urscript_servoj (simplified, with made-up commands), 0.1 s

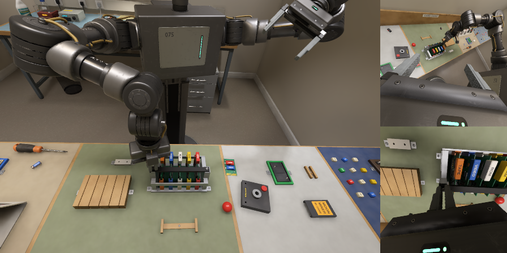R joints 107 26 -114 98 -72 13 159, 544 -212 120, 0 0 -100, -3 100 0, 8. L joints 108 57 -54 117 -70 33 -50, 452 199 472, 26 -77 -58, -79 -51 33, 110. Torso joints 739. Base. Camera 873 -222 639, -66 26 -71, 29 95 7
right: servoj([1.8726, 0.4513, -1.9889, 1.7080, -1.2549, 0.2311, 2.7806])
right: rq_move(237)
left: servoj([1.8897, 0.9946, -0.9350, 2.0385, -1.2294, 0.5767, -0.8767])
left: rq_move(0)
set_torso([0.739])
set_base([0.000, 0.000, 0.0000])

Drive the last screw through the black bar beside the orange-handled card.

right: servoj([1.8971, 0.4427, -2.0394, 1.7146, -1.2098, 0.2460, 2.2852])
right: rq_move(202)
left: servoj([1.8894, 0.9930, -0.9358, 2.0379, -1.2295, 0.5753, -0.8767])
set_base([0.000, 0.000, 0.0002])
